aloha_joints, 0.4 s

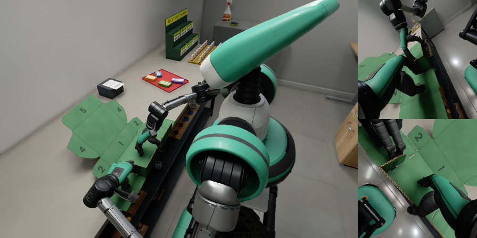R joints 57 29 -69 118 46 -94 56, 364 2 886, -32 -10 -94, 88 33 -34, 81, tips 18 7 124, 21 104 125, 4 102 125, -12 107 121, -28 104 102. L joints 1 39 0 117 91 -79 -62, 371 165 893, 6 -34 -94, -13 93 -34, 44, tips 15 -17 124, 21 -76 126, 5 -76 126, -8 -25 76, -18 -27 78. Torso joints 274. Base. Camera 27 545 1594, 28 -72 -63, -92 -39 3
[0.023, 0.684, 0.004, 2.039, 1.596, -1.377, -1.081, 0.46, 0.015, -0.017, 0.124, 0.021, -0.076, 0.126, 0.005, -0.076, 0.126, -0.008, -0.025, 0.076, -0.018, -0.027, 0.078, 0.995, 0.502, -1.208, 2.056, 0.804, -1.647, 0.982, 0.84, 0.018, 0.007, 0.124, 0.021, 0.104, 0.125, 0.004, 0.102, 0.125, -0.012, 0.107, 0.121, -0.028, 0.104, 0.102, 0.274, 0.000, 0.000, 0.000]

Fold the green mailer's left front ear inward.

[0.084, 0.639, -0.128, 2.085, 1.504, -1.335, -0.998, 0.46, 0.015, -0.017, 0.125, 0.021, -0.076, 0.126, 0.004, -0.077, 0.126, -0.009, -0.027, 0.071, -0.016, -0.028, 0.071, 0.988, 0.496, -1.211, 2.021, 0.829, -1.642, 0.964, 0.92, 0.018, 0.007, 0.125, 0.021, 0.107, 0.124, 0.004, 0.118, 0.123, -0.012, 0.107, 0.121, -0.028, 0.104, 0.102, 0.273, 0.000, 0.000, 0.000]
